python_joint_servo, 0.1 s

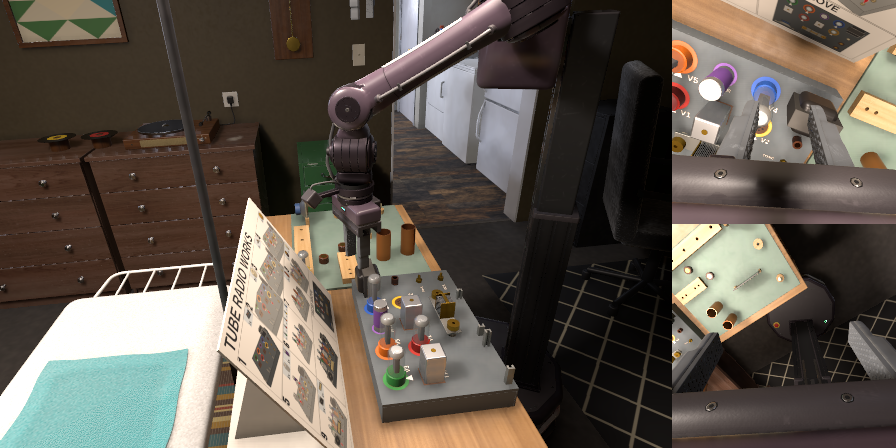R joints 149 -11 -117 70 -77 67 164, 436 88 574, 0 0 -100, 0 -100 0, 110. L joints 59 100 -90 90 -60 5 127, 279 605 166, -1 0 -100, 72 -69 0, 42. Torso joints 934. Base. Camera 41 1250 595, 35 -81 -46, -93 -37 -5
right.servo_j([2.598, -0.197, -2.049, 1.230, -1.350, 1.167, 2.869])
right.gripper.move(0.110)
left.servo_j([1.034, 1.753, -1.567, 1.573, -1.047, 0.089, 2.223])
left.gripper.move(0.042)
torso.move(0.934)
base.move(0.000, 0.000, 0.000)

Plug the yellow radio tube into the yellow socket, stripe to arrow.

right.servo_j([2.598, -0.196, -2.047, 1.232, -1.351, 1.167, 2.870])
left.servo_j([1.056, 1.616, -1.514, 1.529, -1.110, 0.042, 2.450])
